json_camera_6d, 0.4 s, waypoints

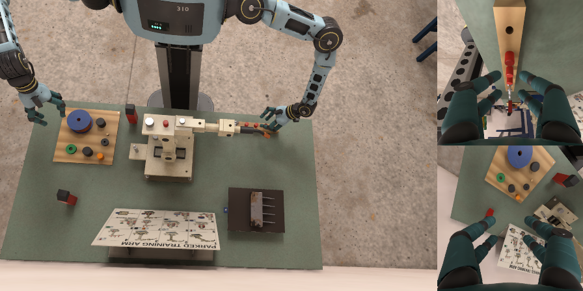R -556 -102 1008, 3 53 85, 84 -48 26, 45, tips 19 -31 131, 19 30 131, -19 30 131, -19 -30 131. L 213 -108 1383, -66 23 72, -4 94 -33, 27, tips 18 22 131, 19 -22 131, -19 -22 131, -19 22 131. Base. Camera 1325, 11 -33 -94
{"right": {"position": [-0.556, -0.102, 1.008], "rotation": [-0.543, -0.704, 0.458, 0.839, -0.477, 0.262], "gripper": 0.045, "thumb": [0.019, -0.031, 0.131], "index": [0.019, 0.030, 0.131], "middle": [-0.019, 0.030, 0.131], "ring": [-0.019, -0.030, 0.131]}, "left": {"position": [0.213, -0.108, 1.383], "rotation": [0.754, 0.247, 0.609, -0.040, 0.942, -0.333], "gripper": 0.027, "thumb": [0.018, 0.022, 0.131], "index": [0.019, -0.022, 0.131], "middle": [-0.019, -0.022, 0.131], "ring": [-0.019, 0.022, 0.131]}, "base": [0.000, 0.000, 0.000]}

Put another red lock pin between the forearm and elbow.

{"right": {"position": [-0.556, -0.102, 1.008], "rotation": [-0.543, -0.704, 0.458, 0.839, -0.477, 0.262], "gripper": 0.045, "thumb": [0.019, -0.030, 0.131], "index": [0.019, 0.031, 0.131], "middle": [-0.019, 0.031, 0.131], "ring": [-0.019, -0.031, 0.131]}, "left": {"position": [0.209, -0.099, 1.409], "rotation": [0.754, 0.246, 0.609, -0.039, 0.942, -0.333], "gripper": 0.021, "thumb": [0.018, 0.018, 0.131], "index": [0.019, -0.018, 0.131], "middle": [-0.019, -0.017, 0.130], "ring": [-0.019, 0.017, 0.130]}, "base": [0.000, 0.000, 0.000]}
